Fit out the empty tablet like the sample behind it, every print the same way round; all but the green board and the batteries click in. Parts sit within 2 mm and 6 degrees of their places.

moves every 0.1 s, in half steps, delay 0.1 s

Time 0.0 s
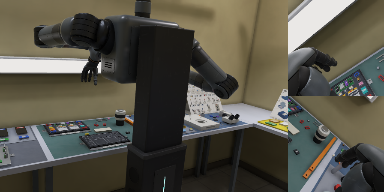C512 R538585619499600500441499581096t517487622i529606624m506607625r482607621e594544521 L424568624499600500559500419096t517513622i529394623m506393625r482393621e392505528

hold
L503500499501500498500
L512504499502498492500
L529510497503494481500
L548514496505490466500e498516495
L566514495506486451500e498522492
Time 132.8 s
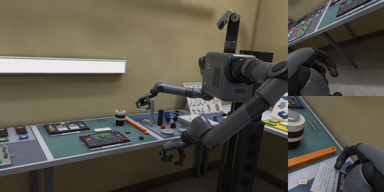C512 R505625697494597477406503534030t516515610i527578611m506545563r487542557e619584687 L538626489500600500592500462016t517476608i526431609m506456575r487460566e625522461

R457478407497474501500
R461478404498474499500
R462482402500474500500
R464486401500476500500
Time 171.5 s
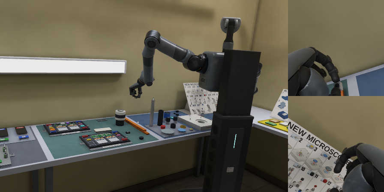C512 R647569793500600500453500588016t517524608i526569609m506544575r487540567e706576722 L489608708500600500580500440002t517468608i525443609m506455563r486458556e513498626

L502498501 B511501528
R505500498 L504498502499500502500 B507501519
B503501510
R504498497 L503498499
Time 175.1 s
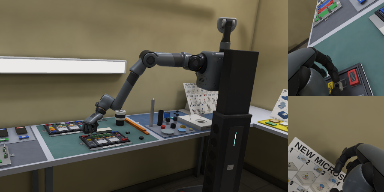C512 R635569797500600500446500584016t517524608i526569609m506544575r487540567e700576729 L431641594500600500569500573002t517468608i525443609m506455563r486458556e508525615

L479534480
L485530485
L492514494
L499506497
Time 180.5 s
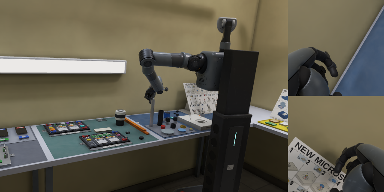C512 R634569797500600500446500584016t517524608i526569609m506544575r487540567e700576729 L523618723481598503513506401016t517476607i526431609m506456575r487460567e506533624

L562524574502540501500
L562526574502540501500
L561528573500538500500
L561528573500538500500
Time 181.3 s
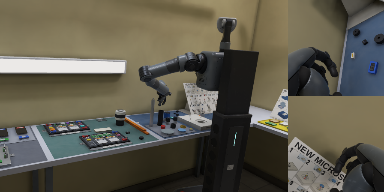C512 R634569797500600500446500584016t517524608i526569609m506544575r487540567e700576729 L550631756485598513456505410016t517476607i526431609m506456575r487460567e510554656

L558538570500536500500
L552538564500532500500
L537528545502524501500
L516510520e513490534
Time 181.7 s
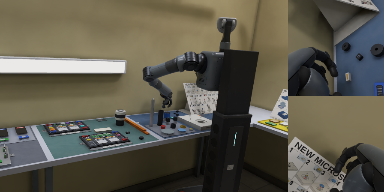C512 R635569798500600500446500584016t517524608i526569609m506544575r487540567e700576729 L562639771488598516435505425016t517476607i526431609m506456575r487460567e516554674

Le502492510
L499498497
hold
L505506507500504500500
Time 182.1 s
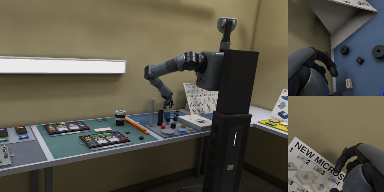C512 R634569797500600500446500584016t517524608i526569609m506544575r487540567e700576729 L563640772489598517433505426016t517476607i526431609m506456575r487460567e517553675

L516514517500510500500
L515514519500510500500
L509508509
hold
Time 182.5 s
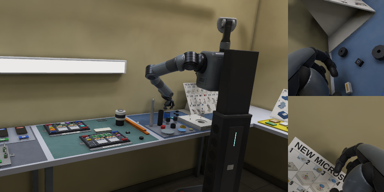C512 R635569798500600500446500584016t517524608i526569609m506544575r487540567e700576729 L565642775489598518429505430016t517476607i526431609m506456575r487460567e519552681

hold
hold
L502514501
L502530501500502500500
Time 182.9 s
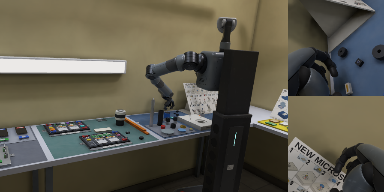C512 R634569797500600500446500584016t517524608i526569609m506544575r487540567e700576729 L565643775490598518429505430016t517476607i526431609m506456575r487460567e520553681

L502532501
L499524502
L501518498
L499512497
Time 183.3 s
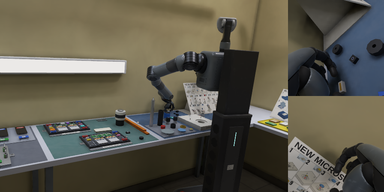C512 R635569797500600500446500584016t517524608i526569609m506544575r487540567e700576729 L565649775490598518428505431016t517476607i526431609m506456575r487460567e522555682

L500506500
hold
hold
Lt501497500i500503500
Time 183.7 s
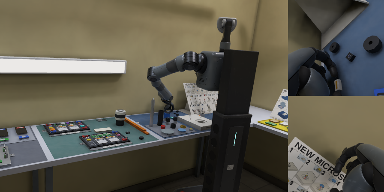C512 R635569797500600500446500584016t517524608i526569609m506544575r487540567e700576729 L565650775490598518428505431016t517476607i526431609m506456575r487460567e522556682

Lt500495500i499505500
hold
Li500505500
Li499505500
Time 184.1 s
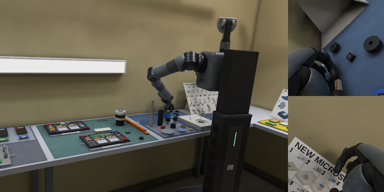C512 R635569797500600500446500584016t517524608i526569609m506544575r487540567e700576729 L566650775490598518428505431008t517471607i525437609m506456575r487460567e522556682

Lt500499500i499505500
Li500501500
Lt501499499i500501499
Lt501497498i500504497m500500497r500500497
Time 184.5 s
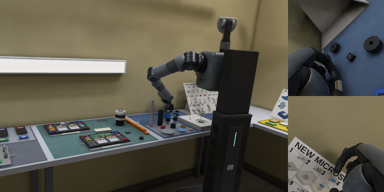C512 R635569797500600500446500584016t517524608i526569609m506544575r487540567e700576729 L566650775490598518428505431007t517471608i525439609m506456575r487460567e522556682

Lt501498499i500503498
Lt501497499i500504498m500500497r500500497
L500494500t500496499i499505498m500500497r500500497
L500486500m500500497r500500497
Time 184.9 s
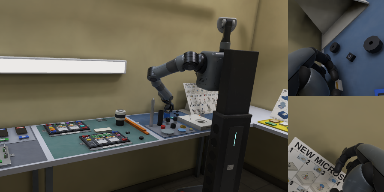C512 R635569797500600500446500584016t517524608i526569609m506544575r487540567e700576729 L566650775490598518428505431006t517471607i525440608m506456571r487460563e522556682

L500478500t501494498i500506498m500500497r500500497
L500472500
L500470500t501492497i499507497m500500497r500499498
L501472498
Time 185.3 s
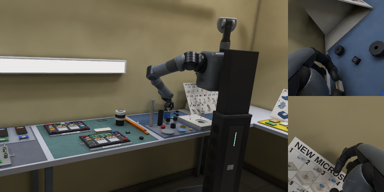C512 R634569797500600500446500584016t517524608i526569609m506544575r487540567e700576729 L566644775490598518428505431006t517471608i525441609m506456567r487459560e520553681

L500482500m500500497r500499498
hold
hold
Lm500499499r500499499
L497498496500498500500
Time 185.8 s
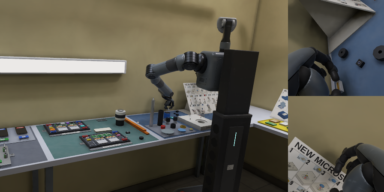C512 R634569797500600500446500584016t517524608i526569609m506544575r487540567e700576729 L565642775490598518428505431006t517471608i525441609m506456564r487458558e519551681

L489486483500492500500
L479470468498482499500
L464458453498472499500
L452452445500466500500
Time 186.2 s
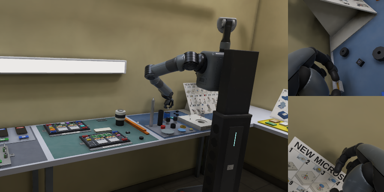C512 R635569798500600500446500584016t517524608i526569609m506544575r487540567e700576729 L562637771488598516435505424006t517471608i525441609m506455564r486458557e514553671

L445454441500462500500
L445458441500460500500
L444464443497462501500
L443468445497462501500
